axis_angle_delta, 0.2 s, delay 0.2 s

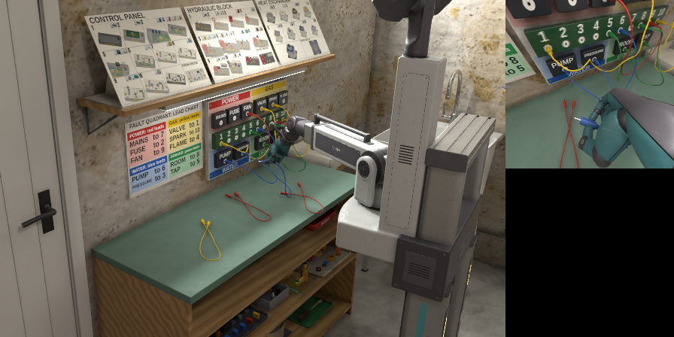R 628 -228 185, 25 54 -80, 58 -75 -32, 0, tips 18 36 104, 19 58 104, 7 33 70, -8 29 65, -17 31 57. Base. Camera -442 1657 1027, 48 -80 -37, -85 -52 2

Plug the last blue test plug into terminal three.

position: 2.0 -5.1 2.8; rotation: -0.01 0.18 -0.98 18.1; gripper: 0.1; thumb: 0.1 0.4 -0.3; index: 0.1 -0.7 -0.4; middle: 0.0 0.0 0.1; ring: -0.1 0.0 -0.2; little: 0.1 0.0 0.1
base: 0.0 0.0 0.0
